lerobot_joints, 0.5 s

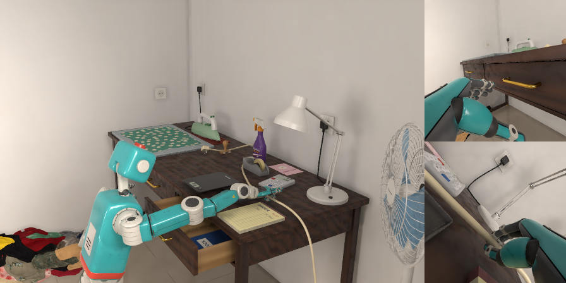R joints 116 14 -76 19 59 -31 21, 657 -185 157, 58 -3 -81, 81 -9 58, 0, tips 11 30 80, 14 39 83, 2 39 83, -12 95 65, -25 81 56. L joints -6 10 68 144 39 -54 51, 276 385 60, 87 5 -49, -19 -89 -42, 63, tips 10 8 81, 14 -69 82, 3 -70 83, -8 -70 80, -19 -69 68. Torso joints 29. Camera -281 -1344 832, 48 83 -28, 87 -50 0
{"right_j1.pos": 116.1, "right_j2.pos": 13.7, "right_j3.pos": -76.4, "right_j4.pos": 19.4, "right_j5.pos": 59.3, "right_j6.pos": -30.7, "right_j7.pos": 21.1, "right_grip.pos": 0, "right_thumb_x.pos": 11.1, "right_thumb_y.pos": 30.0, "right_thumb_z.pos": 80.1, "right_index_x.pos": 14.0, "right_index_y.pos": 39.3, "right_index_z.pos": 82.8, "right_middle_x.pos": 2.1, "right_middle_y.pos": 39.0, "right_middle_z.pos": 82.9, "right_ring_x.pos": -11.5, "right_ring_y.pos": 95.3, "right_ring_z.pos": 64.6, "right_little_x.pos": -24.9, "right_little_y.pos": 81.3, "right_little_z.pos": 56.0, "left_j1.pos": -6.0, "left_j2.pos": 9.5, "left_j3.pos": 67.6, "left_j4.pos": 144.1, "left_j5.pos": 38.6, "left_j6.pos": -53.9, "left_j7.pos": 51.0, "left_grip.pos": 100, "left_thumb_x.pos": 9.9, "left_thumb_y.pos": 7.6, "left_thumb_z.pos": 81.3, "left_index_x.pos": 13.9, "left_index_y.pos": -69.4, "left_index_z.pos": 82.1, "left_middle_x.pos": 2.6, "left_middle_y.pos": -69.7, "left_middle_z.pos": 82.7, "left_ring_x.pos": -8.3, "left_ring_y.pos": -70.2, "left_ring_z.pos": 80.2, "left_little_x.pos": -18.6, "left_little_y.pos": -68.6, "left_little_z.pos": 67.6, "t1.pos": 28.9}

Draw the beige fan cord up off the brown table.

{"right_j1.pos": 122.2, "right_j2.pos": 17.8, "right_j3.pos": -73.8, "right_j4.pos": 30.2, "right_j5.pos": 62.8, "right_j6.pos": -44.4, "right_j7.pos": 16.5, "right_grip.pos": 0, "right_thumb_x.pos": 12.0, "right_thumb_y.pos": 38.2, "right_thumb_z.pos": 76.5, "right_index_x.pos": 13.5, "right_index_y.pos": 33.2, "right_index_z.pos": 81.1, "right_middle_x.pos": 2.7, "right_middle_y.pos": 32.7, "right_middle_z.pos": 80.4, "right_ring_x.pos": -11.5, "right_ring_y.pos": 95.3, "right_ring_z.pos": 64.5, "right_little_x.pos": -24.9, "right_little_y.pos": 81.3, "right_little_z.pos": 56.0, "left_j1.pos": -6.0, "left_j2.pos": 9.5, "left_j3.pos": 67.6, "left_j4.pos": 144.1, "left_j5.pos": 38.6, "left_j6.pos": -53.8, "left_j7.pos": 51.0, "left_grip.pos": 100, "left_thumb_x.pos": 9.9, "left_thumb_y.pos": 7.6, "left_thumb_z.pos": 81.4, "left_index_x.pos": 13.9, "left_index_y.pos": -69.4, "left_index_z.pos": 82.1, "left_middle_x.pos": 2.6, "left_middle_y.pos": -69.7, "left_middle_z.pos": 82.7, "left_ring_x.pos": -8.3, "left_ring_y.pos": -70.2, "left_ring_z.pos": 80.2, "left_little_x.pos": -18.6, "left_little_y.pos": -68.6, "left_little_z.pos": 67.6, "t1.pos": 28.9}
